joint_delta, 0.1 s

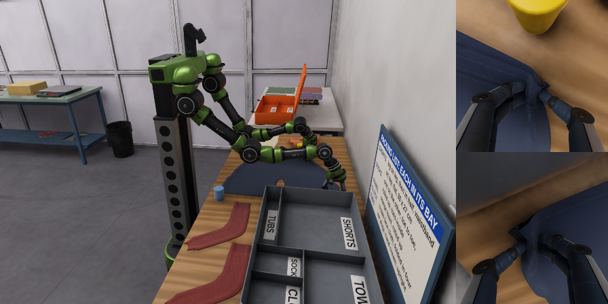R joints -3 44 54 -13 -62 -158, 774 -206 18, -3 2 -100, -96 29 3, 19, tips 0 -17 146, 12 19 147, -12 19 147. L joints -6 25 87 -16 -77 -155, 662 189 19, -3 -1 -100, 94 35 -3, 20, tips 0 19 145, 12 -19 147, -12 -17 147. Torso joints 537. Base. Camera 582 -1506 849, -22 88 -42, 97 22 -5

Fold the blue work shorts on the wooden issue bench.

R499494508499497500490t500505500i500494500m500494500 L500496502500499501491t500495500i500505500m500505500 B500500500
